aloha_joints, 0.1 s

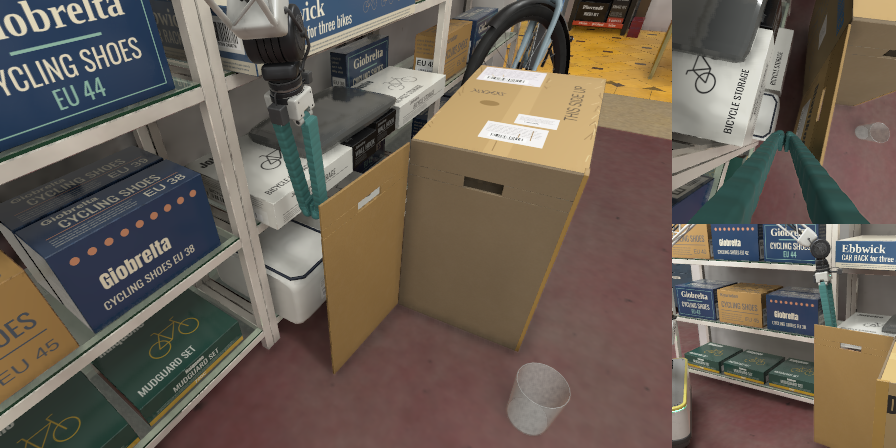R joints -71 47 81 -5 42 23, 420 984 601, 10 13 -99, 78 -63 0, 0. Torso joints 227. Camera 386 185 1164, 8 78 -62, 99 -14 -4
[-1.241, 0.828, 1.421, -0.079, 0.735, 0.401, 0.00, 0.227]

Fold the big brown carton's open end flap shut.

[-1.243, 0.825, 1.428, -0.085, 0.726, 0.408, 0.00, 0.227]
